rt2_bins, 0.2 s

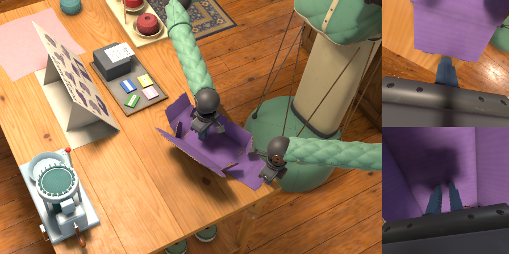R 724 45 15, 0 2 -100, 97 23 0, 16. L 651 335 12, 0 0 -100, -97 -23 0, 0. Base. Camera 1531 851 1641, -40 -43 -81, -79 61 6

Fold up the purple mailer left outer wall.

0 127 128 129 128 128 128 218 129 125 128 128 128 128 255 128 128 128
